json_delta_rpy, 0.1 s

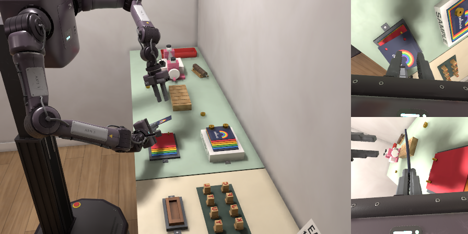R 450 -26 116, 31 93 -19, 40 -31 -86, 2. L 479 75 197, 27 -26 -93, 85 -39 36, 28. Base. Camera 620 -1291 913, -5 86 -51, 100 5 -2

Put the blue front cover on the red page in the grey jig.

{"right": {"position": {"x": 2.4, "y": -10.3, "z": -11.8}, "rotation": {"roll": 1.7, "pitch": 5.8, "yaw": -0.6}, "grip": 0.00}, "left": {"position": {"x": 3.2, "y": -16.0, "z": -12.6}, "rotation": {"roll": 1.6, "pitch": -2.4, "yaw": 0.6}}}
